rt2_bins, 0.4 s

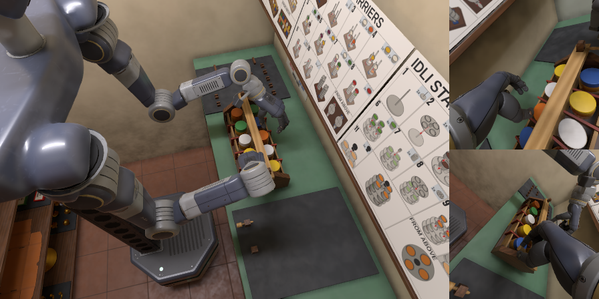R 427 -113 153, 16 0 -99, 0 100 0, 2, tips 16 34 124, 17 58 125, 6 45 63, -10 43 56, -22 42 51. L 554 57 146, 2 -12 -99, -81 58 -9, 40, tips 15 -19 125, 24 -75 126, 6 -74 125, -10 -40 66, -22 -39 60. Base. Camera 308 -485 944, 6 52 -85, 97 -22 -6

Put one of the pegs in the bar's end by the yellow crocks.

0 130 129 128 128 128 128 255 128 128 128 128 128 128 128 128 128 128 128 128 128 128 128 128 128 128 128 128 128 147 128 128 128 128 128 128 128 128 128 128 128 128 128 128 128 128 128 128
